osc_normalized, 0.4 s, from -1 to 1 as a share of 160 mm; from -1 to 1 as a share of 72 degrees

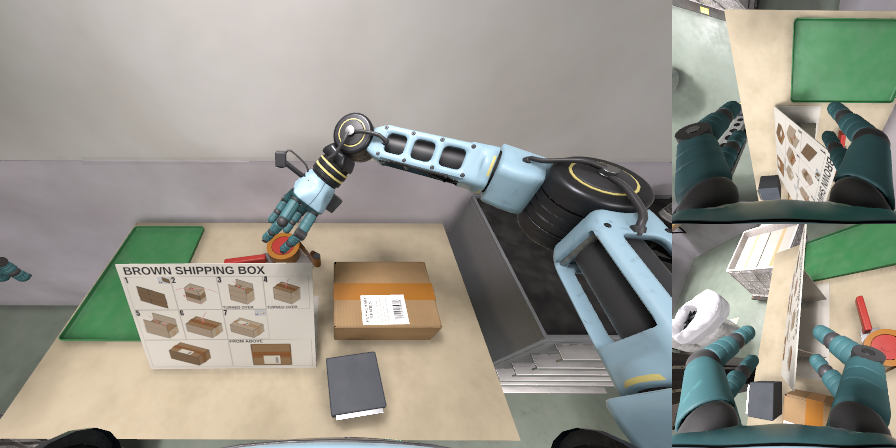R 428 109 355, -38 66 -65, 91 12 -41, 59, tips 19 -38 131, 19 38 131, -19 38 131, -19 -38 131. L 297 591 322, 0 -1 -100, 100 0 0, 90, tips 19 53 131, 19 -53 131, -19 -53 131, -19 53 131. Base. Head 0 50. Camera 131 1 726, 65 0 -76, 0 -100 0

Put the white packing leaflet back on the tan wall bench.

[-0.006, -0.008, 0.004, 0.000, 0.000, 0.000, -0.07, 0.000, 0.000, 0.000, 0.000, 0.000, 0.000, 0.000, 0.000, 0.000, 0.000, 0.000, 0.000, 0.001, 0.011, -0.006, 0.000, 0.000, 0.000, -0.61, 0.000, 0.000, 0.000, 0.000, 0.000, 0.000, 0.000, 0.000, 0.000, 0.000, 0.000, 0.000, 0.000, 0.000, 0.000, 0.000, 0.000]
